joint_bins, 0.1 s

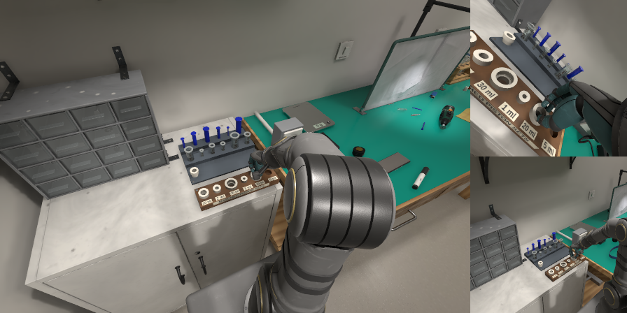R joints 22 -1 -8 133 52 23 -75, 411 -131 42, 1 0 -100, 100 -1 1, 15, tips 13 27 104, 20 54 105, 5 54 105. Torso joints 537. Base. Head -24 46. Camera 12 126 603, 64 -28 -72, -41 -91 0

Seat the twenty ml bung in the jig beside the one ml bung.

128 125 128 127 121 130 135 88 128 127 128 128 129 127 128 128 128 128 128 128 128 128 128
